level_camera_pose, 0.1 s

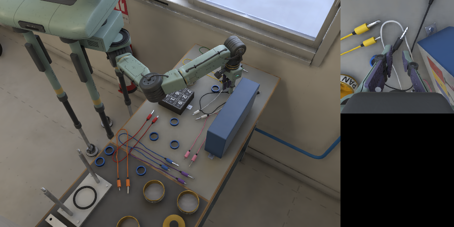R 248 1015 852, 4 100 -1, 49 -3 -87, 21. Base. Camera 1963, -2 82 57, 100 3 0
R562754463504600499549497413021 B500500500

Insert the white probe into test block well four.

R559751463503600498532497405021
